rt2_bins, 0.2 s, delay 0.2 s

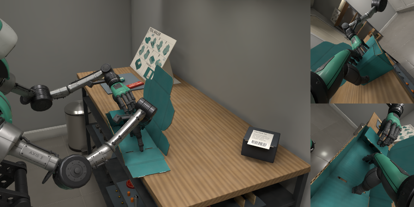R 588 -54 795, 8 1 -100, 6 100 1, 96, tips 16 -9 123, 21 106 124, 4 109 125, -13 107 121, -28 105 102. L 596 112 846, 22 -39 -90, 6 92 -38, 65, tips 15 -15 125, 20 -95 124, 3 -94 124, -13 -83 121, -27 -83 109. Base. Camera 216 -1054 1452, 37 83 -42, 91 -40 1

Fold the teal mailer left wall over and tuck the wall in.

0 128 128 128 128 128 128 25 128 128 128 128 128 128 127 127 128 128 128 128 128 128 128 127 128 134 114 135 124 124 128 128 128 128 128 128 128 128 128 128 128 128 128 128 128 128 128 128
